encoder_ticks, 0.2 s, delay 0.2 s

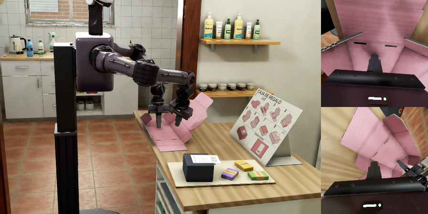R joints 87 66 -100 108 -61 14 90, 441 -206 988, 0 43 -90, -69 66 31, 0. L joints 80 32 -108 104 -54 -8 68, 405 35 892, 0 -27 -96, 100 0 0, 0. Torso joints 817. Base. Camera -73 -1846 1583, 24 93 -29, 97 -24 4
3038,2799,913,3281,1354,2205,3074,0,2957,2417,823,3233,1430,1954,2819,0,817,0,0,2048

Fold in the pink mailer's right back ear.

3019,2784,894,3076,1369,2387,2772,0,2946,2412,816,3218,1445,1950,2807,0,816,0,0,2048
